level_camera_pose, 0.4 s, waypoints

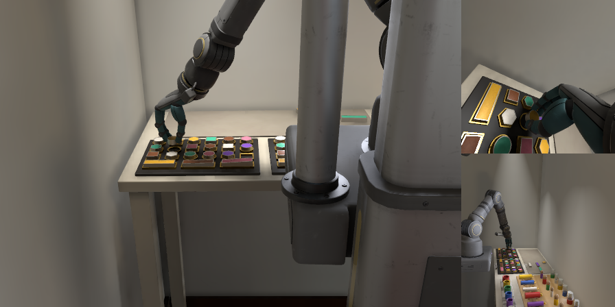R -133 388 933, 0 100 0, -86 0 51, 17, tips 13 24 104, 18 53 106, 3 54 106. Base. Camera 430, -1 42 91, 100 2 0
R467597483500600500414500551017t500500500i500500500m500500500 B500500500

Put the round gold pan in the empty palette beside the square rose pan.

R467598483500600500414500551002t501511497i499492498m500496499
